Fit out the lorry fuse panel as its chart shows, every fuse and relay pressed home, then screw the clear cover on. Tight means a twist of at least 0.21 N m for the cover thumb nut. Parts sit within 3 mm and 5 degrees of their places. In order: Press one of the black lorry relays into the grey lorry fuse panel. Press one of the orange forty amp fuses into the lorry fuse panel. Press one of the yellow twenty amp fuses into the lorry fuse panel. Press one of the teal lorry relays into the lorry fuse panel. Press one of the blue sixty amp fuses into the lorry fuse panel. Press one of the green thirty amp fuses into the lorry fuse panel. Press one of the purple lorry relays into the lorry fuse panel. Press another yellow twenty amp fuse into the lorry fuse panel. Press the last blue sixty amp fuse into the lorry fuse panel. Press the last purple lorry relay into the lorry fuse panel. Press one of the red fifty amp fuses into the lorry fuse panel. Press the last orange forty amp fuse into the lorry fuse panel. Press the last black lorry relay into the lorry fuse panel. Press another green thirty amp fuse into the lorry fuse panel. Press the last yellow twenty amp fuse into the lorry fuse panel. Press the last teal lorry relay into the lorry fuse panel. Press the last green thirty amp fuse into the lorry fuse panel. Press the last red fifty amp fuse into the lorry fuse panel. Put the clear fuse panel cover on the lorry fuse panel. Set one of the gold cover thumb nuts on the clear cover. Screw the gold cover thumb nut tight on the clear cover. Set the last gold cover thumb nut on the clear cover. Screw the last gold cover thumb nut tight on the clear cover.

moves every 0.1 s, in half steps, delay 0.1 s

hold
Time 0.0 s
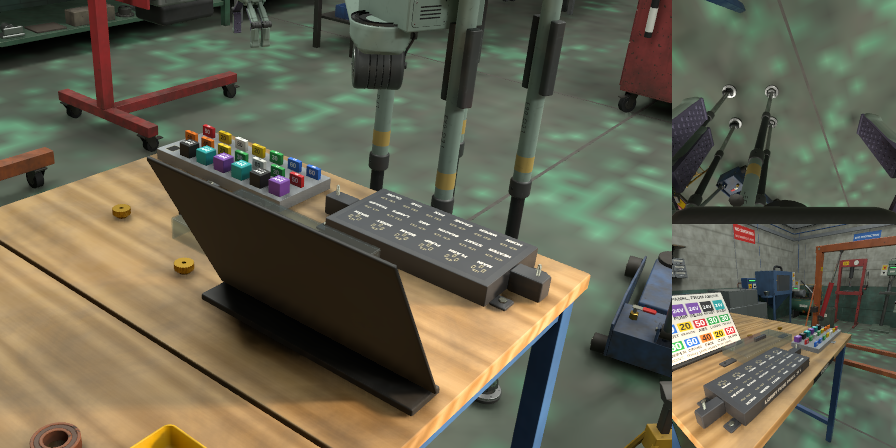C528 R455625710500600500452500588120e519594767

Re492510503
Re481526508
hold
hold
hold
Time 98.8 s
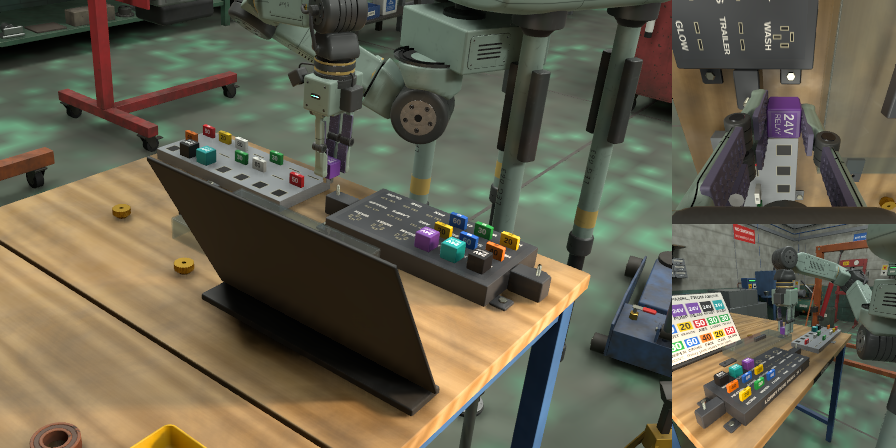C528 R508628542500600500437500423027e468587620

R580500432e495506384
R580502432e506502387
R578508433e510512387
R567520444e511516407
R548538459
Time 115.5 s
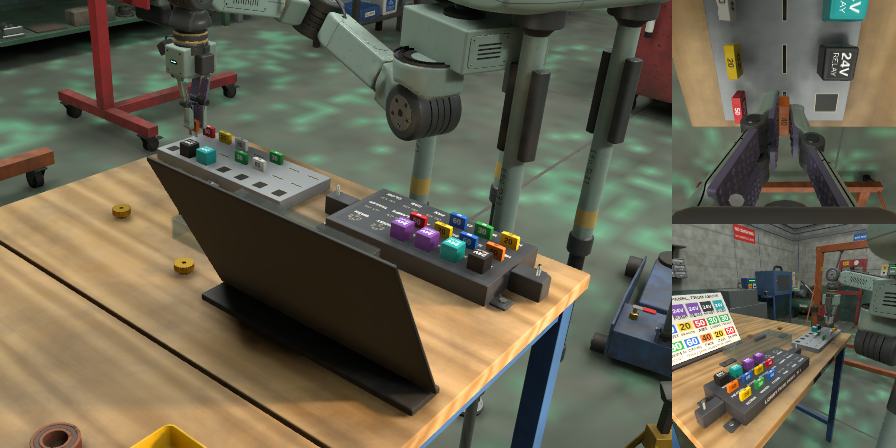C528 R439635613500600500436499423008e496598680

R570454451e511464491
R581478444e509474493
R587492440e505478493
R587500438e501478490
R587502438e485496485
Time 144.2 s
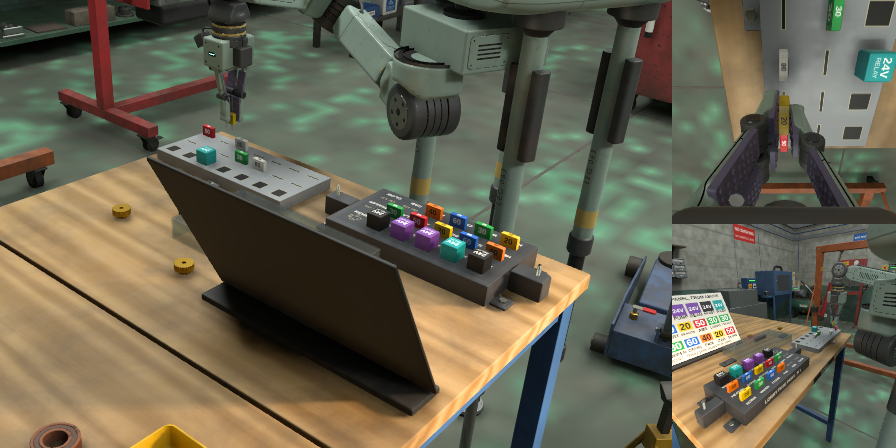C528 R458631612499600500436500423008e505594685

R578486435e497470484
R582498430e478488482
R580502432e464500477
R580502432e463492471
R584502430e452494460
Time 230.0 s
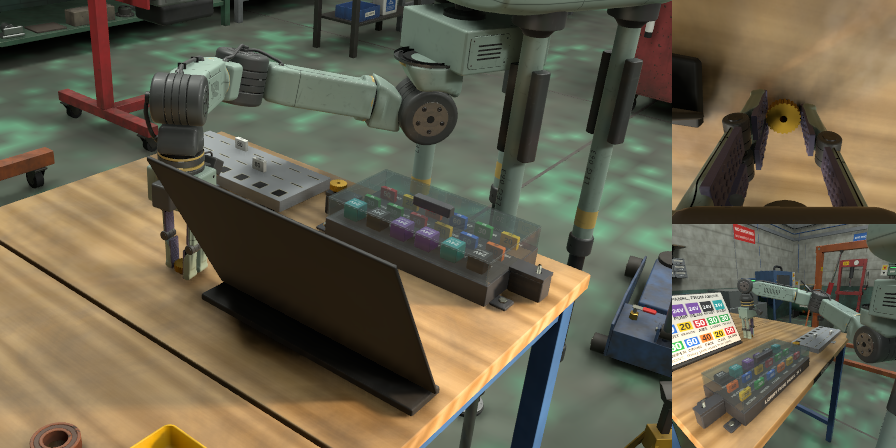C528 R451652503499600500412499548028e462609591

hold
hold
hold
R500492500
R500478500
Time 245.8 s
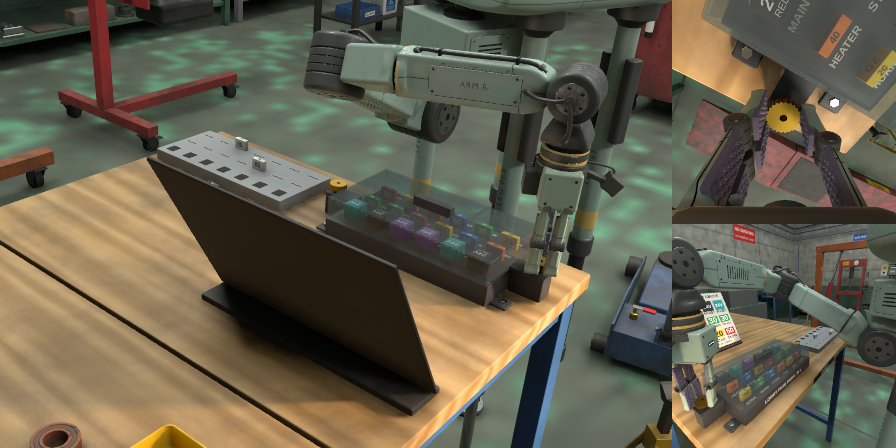C528 R581640497499600501517500598029e505588544

hold
R500500502500492500500
R500500500500454500500
R500500500500412500500e495526488
R500500500500394500500
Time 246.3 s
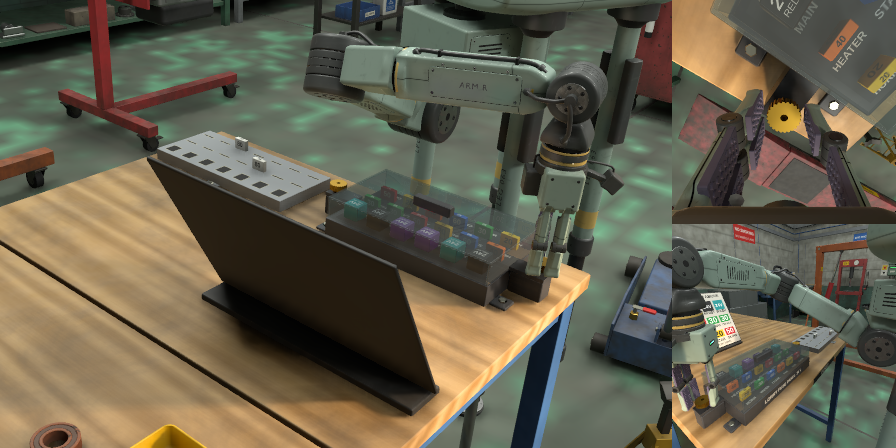C528 R581640497499600500493499600036e504592542

R500500500500390500500e497532486
R500500500502390500500
R500500500502390500500
R500500500500386500500e501530488
R500502500500390500500e499516494
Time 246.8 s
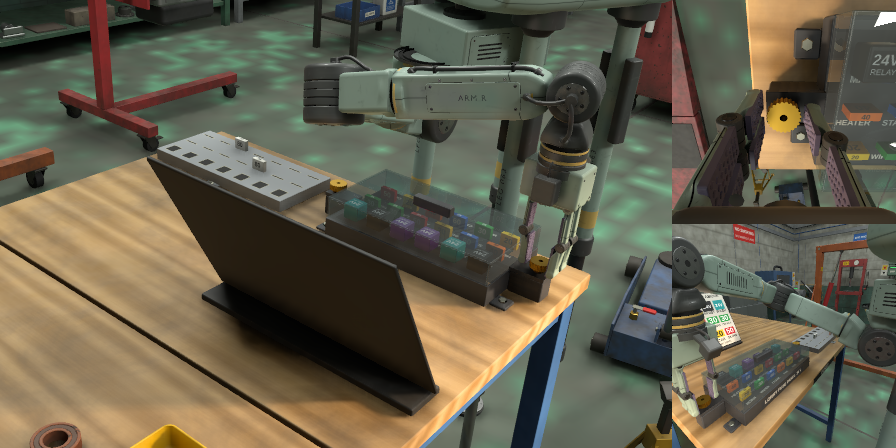C528 R581640497500600500411500545036e504601538

R500500500500390500500e500498500
R500500500500390500500e500500500
R500500500500390500500e500492504
R500500500502388500500e500496502
R500498500502390500500e502504498
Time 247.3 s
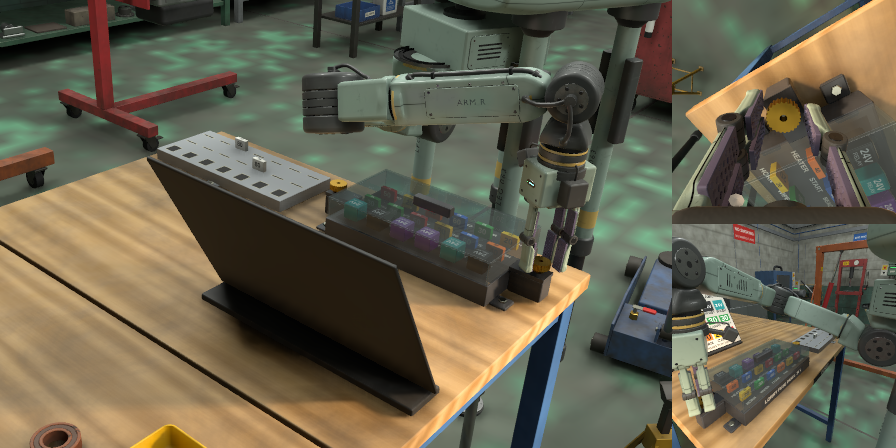C528 R581640497500600500416500446036e504601539

R500500500500390500500e500498500
R500502500500388500500e500504498
R500500500500390500500e500500500
R500502500500388500500e502498500
R500500500500388500500e500506498
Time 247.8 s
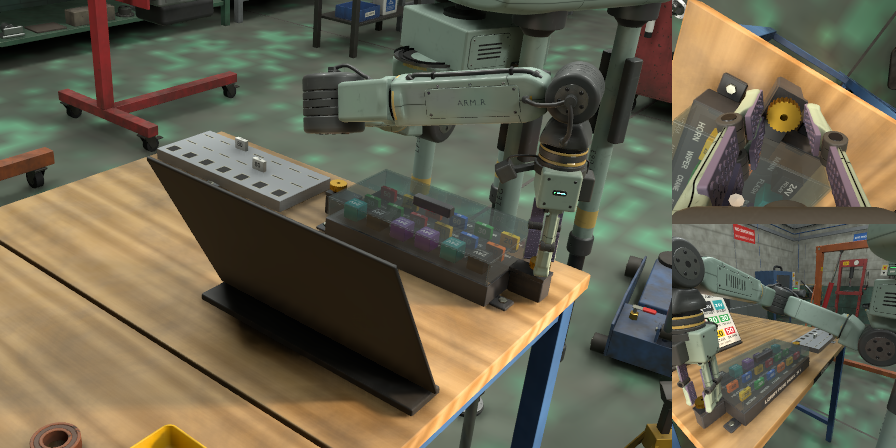C528 R581640497500600501504501400036e504601538

R500500500502390500500e500498500
R500500500502390500500e502498500
R500498500500390500500e500494502
R500500500500390498500e500496502
R500500500500388500500e500506498
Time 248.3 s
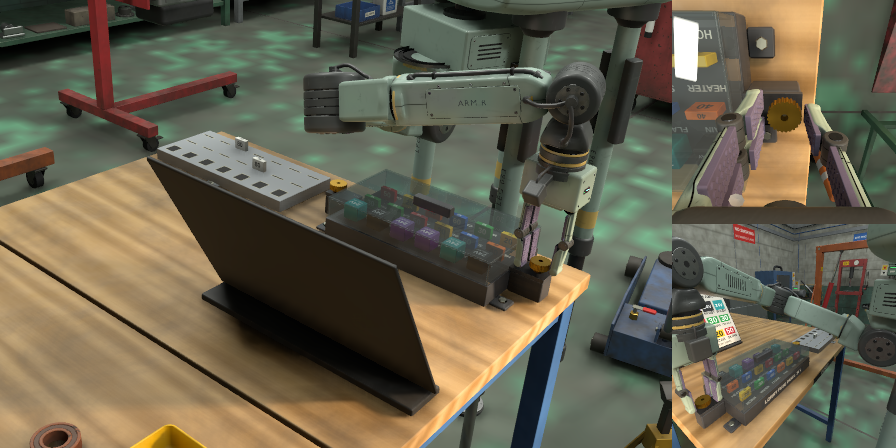C528 R581640497499600501588501453036e504600538

R500500500500390500500e500500500
R500500500502392500500e500498500
R500500500502388500500e500512496
R500500500500386500500
R500500500500396500500e503526490
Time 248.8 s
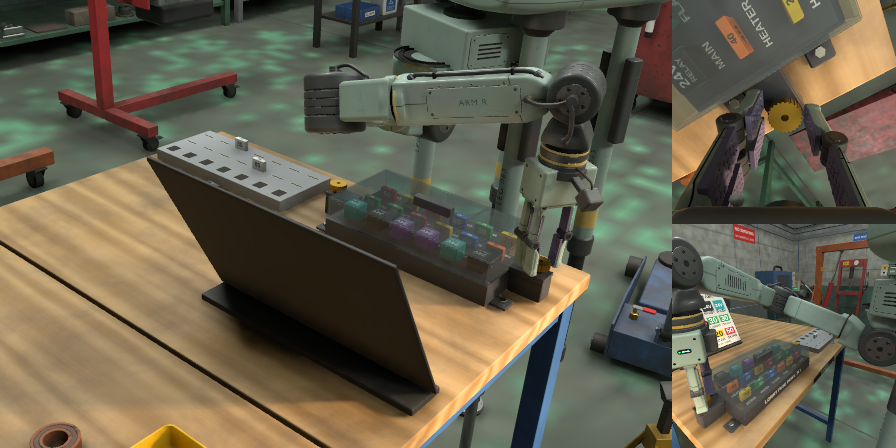C528 R581640497499600501585500553036e504604537

R500500500500436500500
hold
R500500500500496500500
R500500500500500500464
hold
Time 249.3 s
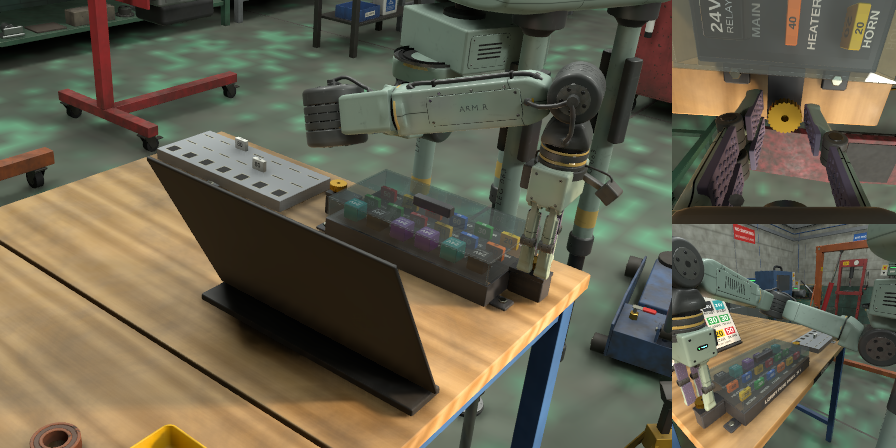C528 R581640497499600500558500581036e504606536

hold
hold
hold
hold
hold
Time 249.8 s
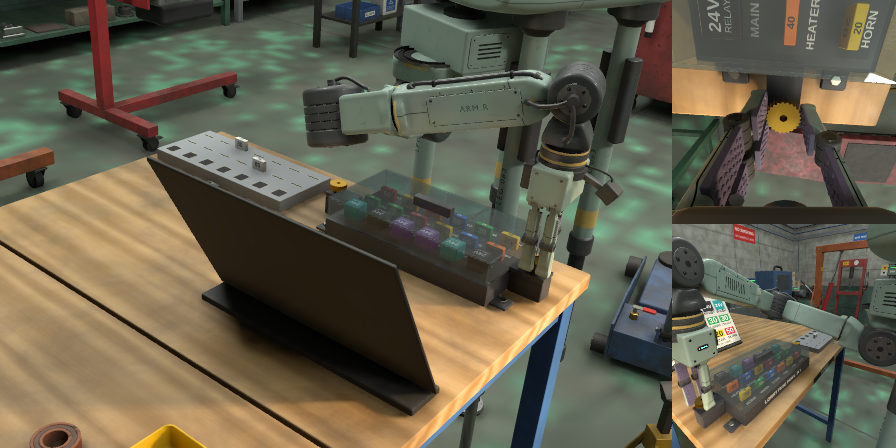C528 R581640497499600501558500581028e504606536

hold
R500500498500508500500
R500500498500546500500e497488506
R500500498500588500500
R500500498500608500500e495472513
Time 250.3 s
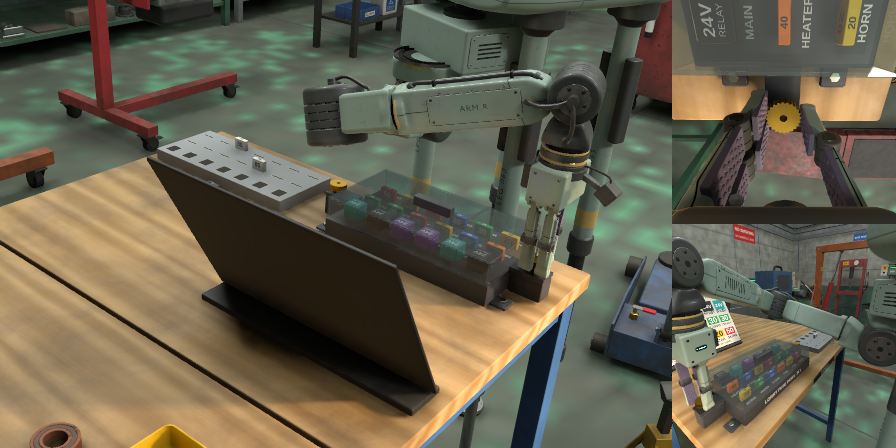C528 R581640497499600501575500566028e504604537

R500500498498612500500
R498500498498614500500e497468514
R498500498498612500500
R498500498500612502500e499464516
R498500498500610502500
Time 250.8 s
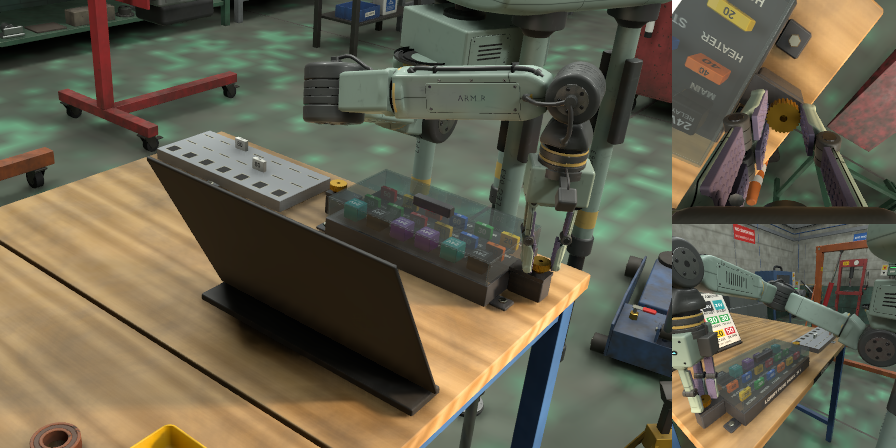C528 R581640497500600501595500468028e504595541

R498500498498612502500
R498500500498612502500e500490504
R498500500500612502500
R498500500500614502500e500500500
R498500500500614502500
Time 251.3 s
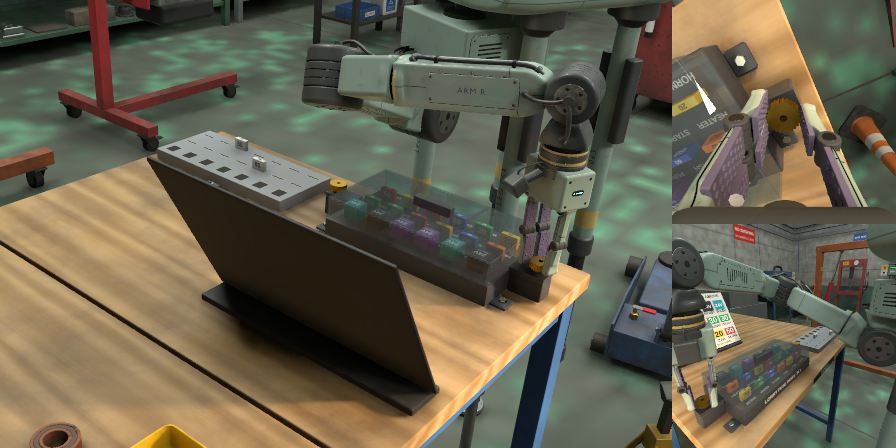C528 R581640497500600501521500402028e504592542

R498500500500610502500e500504498
R498500500500610502500
R498500500500610502500e500506498
R498500500500610502500
R498500502500612502500e500502498
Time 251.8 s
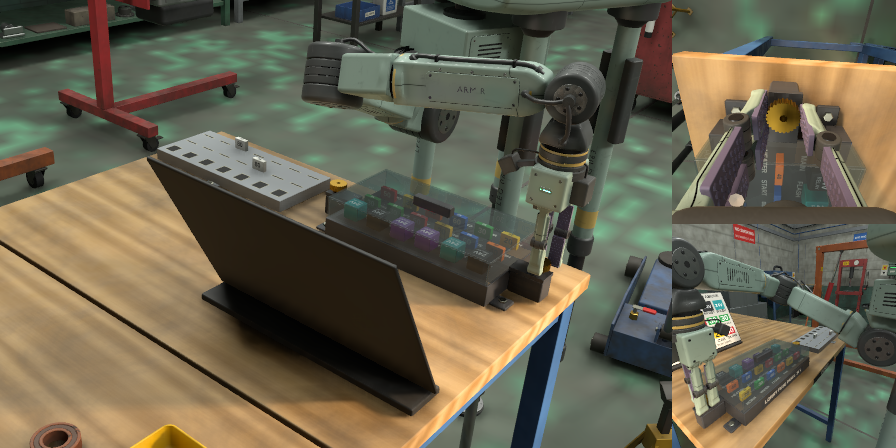C528 R581640497500600500426500432028e504592542

R498500502498612502500
R500500502498608502500e500504498
R500500502500612502500
R500500500500612502500e502500500
R500500500500612502500e502500500
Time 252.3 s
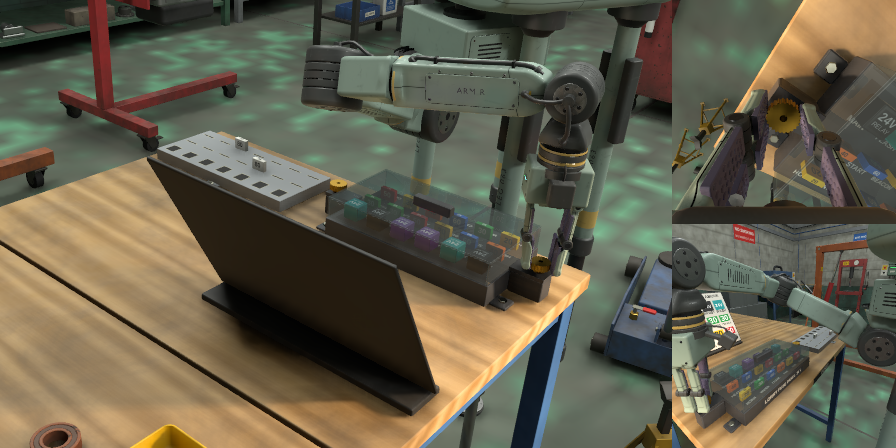C528 R581640497500600500405500530028e504592542

R500500500500612502500
R500500500500612502500e504498498
R500500500500612502500
R500500500500612502500
R500500500500602502500e504492502
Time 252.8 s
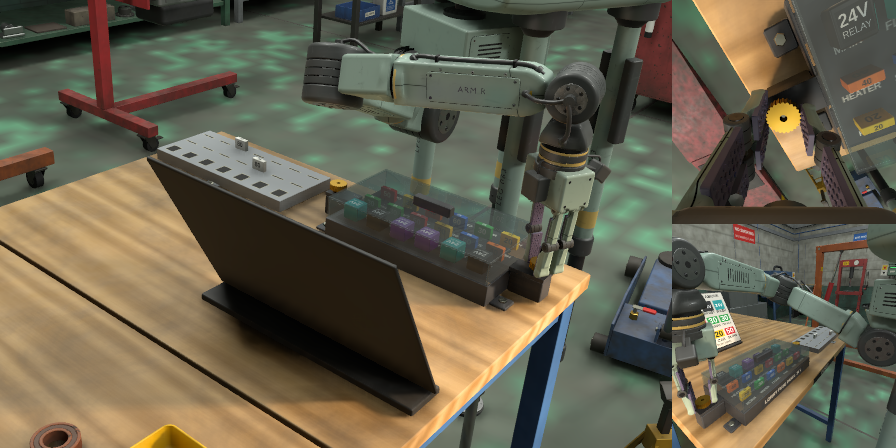C528 R581640497499600500477500597028e504590543

R500500500500566500500
R500500498500526500500
hold
hold
R500500498500498500510
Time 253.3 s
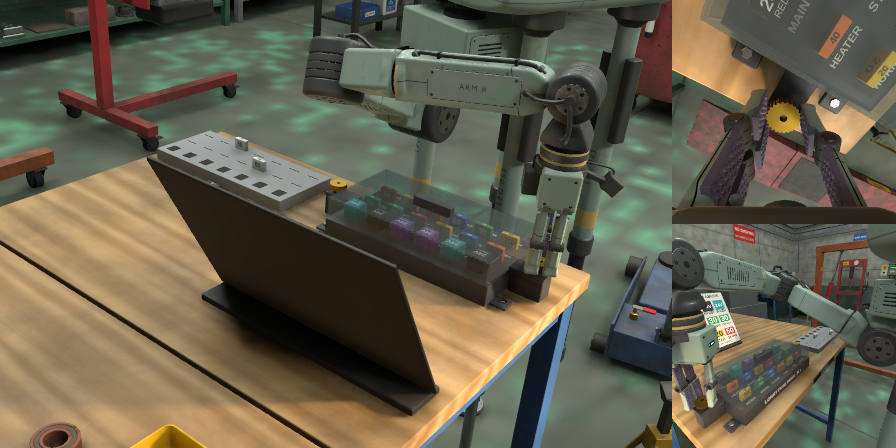C528 R581640497499600501517500598028e504590543

R500500498500498500508
hold
hold
R500500502500492500500
R500500502500454500500
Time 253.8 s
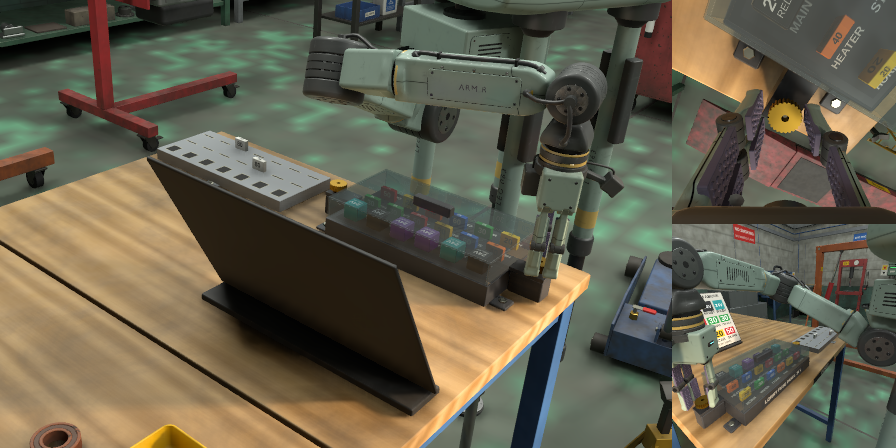C528 R581640497499600501517500599036e504590543

R500500500500412500500
R500502500500394500500
R500500500502390500500
R500500500502390500500e501530488
R500500500500392500500
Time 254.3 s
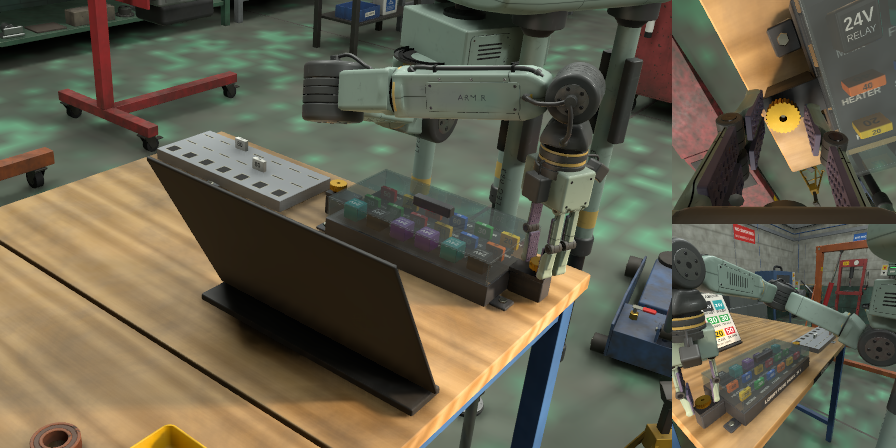C528 R581640497499600500436499577036e504600539

R500500500500388500500e500500500
R500502500502390500500e500494502
R500500500500388500500e500504498
R500500500500388500500e500500500
R500500500500388500500e502502498
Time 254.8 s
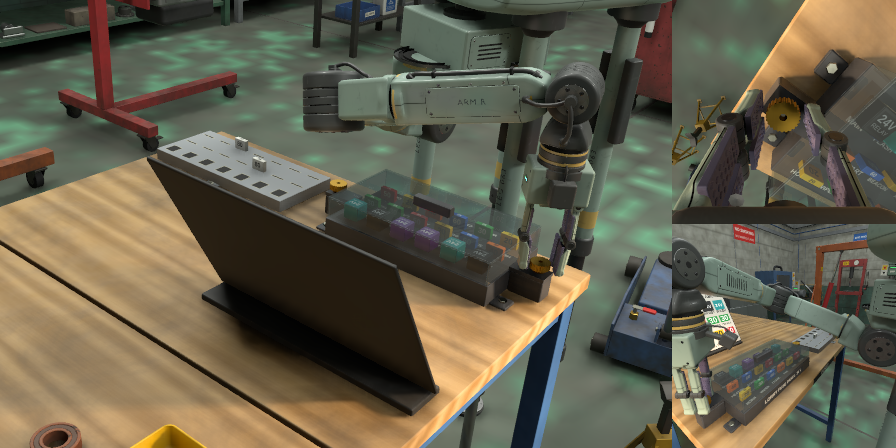C528 R581640497500600500401500484036e503601539

R500500500500392500500e500500500
R500500500502388500500e500496502
R500500500502388500500
R500500500500388500500e500498500
R500500498500390500500e500494502
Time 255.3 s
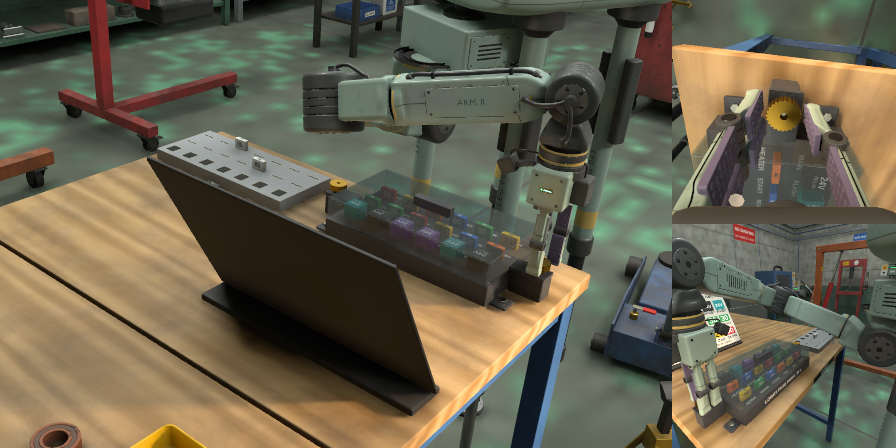C528 R581641497500600501464501407036e504602538

R500498500500390500500e502502498
R500502500502390500500e500500500
R500500500502388500500e500500500
R500500500500388500500e500490504
R502500500500388498500e500494502
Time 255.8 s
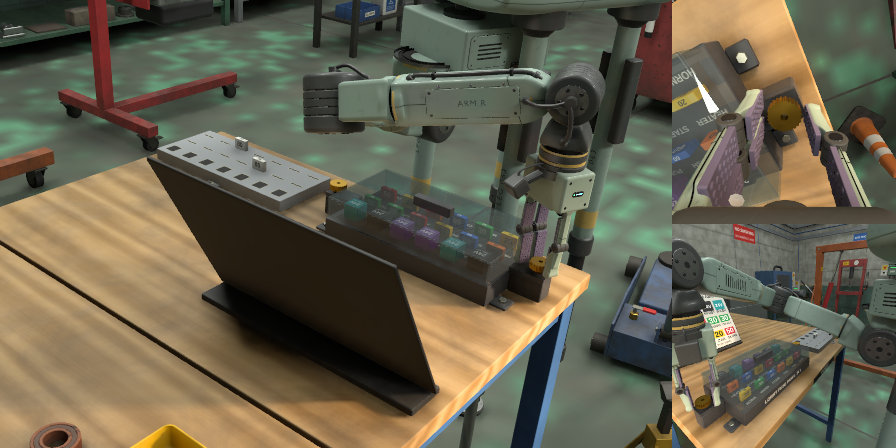C528 R581640497500600501562501422036e504601538

R500500500500392500500e500506498
R500500500500390500500e500500500
R500500500502388500500e500504498
R500500500502388500500e500498500
R500502500500388500500e500496502
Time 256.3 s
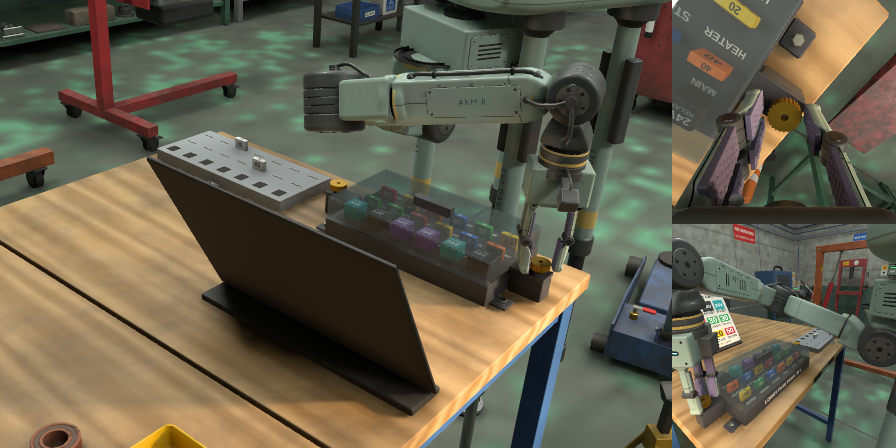C528 R581640497499600501599501513036e504601538

R500500500500388500500e500508498
R500498500502398500500
R500500500502436500500
R500500500500478500500
hold
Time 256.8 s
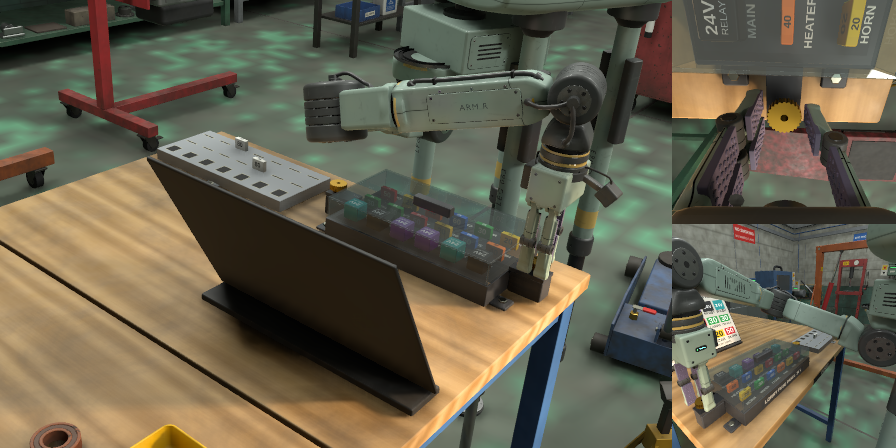C528 R581640497499600501559500581036e504604537

R500500500500500500464
hold
hold
hold
hold
